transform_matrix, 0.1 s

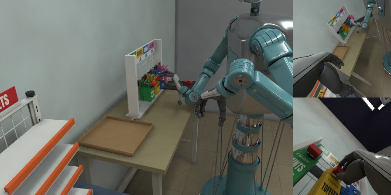R 477 -213 203, 95 -29 6, -6 -1 100, 10, tips 16 36 123, 24 62 125, 4 62 125. L 273 411 273, 0 0 -100, -71 71 0, 70, tips 15 -4 125, 24 -89 126, 7 -90 126. Base. Camera 410 1203 703, 10 -91 -40, -99 -10 -4
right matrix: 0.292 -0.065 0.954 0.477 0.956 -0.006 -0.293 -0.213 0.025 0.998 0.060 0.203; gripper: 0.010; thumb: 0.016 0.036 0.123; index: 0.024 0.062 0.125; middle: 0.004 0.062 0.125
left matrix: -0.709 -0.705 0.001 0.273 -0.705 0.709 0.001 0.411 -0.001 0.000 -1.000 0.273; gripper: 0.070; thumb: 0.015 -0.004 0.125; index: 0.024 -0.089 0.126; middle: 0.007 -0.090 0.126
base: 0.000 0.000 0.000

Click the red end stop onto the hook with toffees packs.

right matrix: 0.292 -0.065 0.954 0.476 0.956 -0.008 -0.293 -0.213 0.026 0.998 0.059 0.203; gripper: 0.000; thumb: 0.016 0.041 0.121; index: 0.024 0.060 0.124; middle: 0.004 0.059 0.124
left matrix: -0.709 -0.705 0.001 0.273 -0.705 0.709 0.001 0.411 -0.002 0.000 -1.000 0.273; thumb: 0.015 -0.005 0.125
